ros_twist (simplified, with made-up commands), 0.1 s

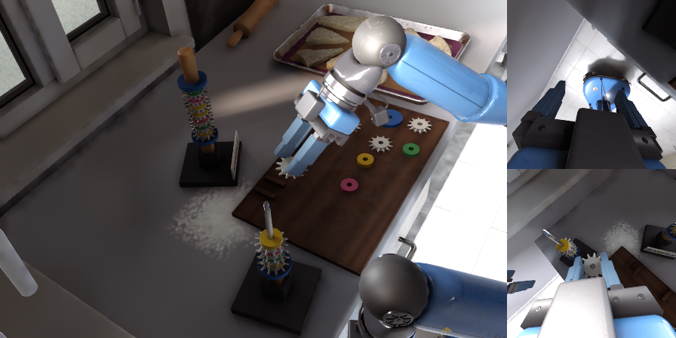R 630 -5 241, 58 33 -75, 50 -87 0, 34. L 488 257 82, 0 0 -100, 0 -100 0, 94. Base. Camera 550 561 818, 17 -67 -72, -98 -14 -10

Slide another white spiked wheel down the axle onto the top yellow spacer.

right_twist: {linear: {x: 0.045, y: 0.192, z: 0.144}, angular: {x: 0.07, y: -0.06, z: 0.19}}
right_gripper: {position: 0.000}
left_twist: {linear: {x: 0.000, y: 0.000, z: 0.000}, angular: {x: 0.00, y: 0.00, z: 0.00}}
left_gripper: {position: 0.094}
cmd_vel: {linear: {x: 0.000, y: 0.000}, angular: {z: 0.00}}
